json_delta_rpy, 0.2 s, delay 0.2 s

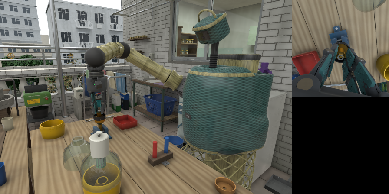R 700 0 143, -1 0 -100, 95 -32 -1, 22. Camera 776 768 390, -36 -90 -25, -93 37 0

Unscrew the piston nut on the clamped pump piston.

{"arm": {"position": {"x": 0.4, "y": -0.3, "z": 0.2}, "rotation": {"roll": -0.3, "pitch": 0.2, "yaw": -23.2}}}
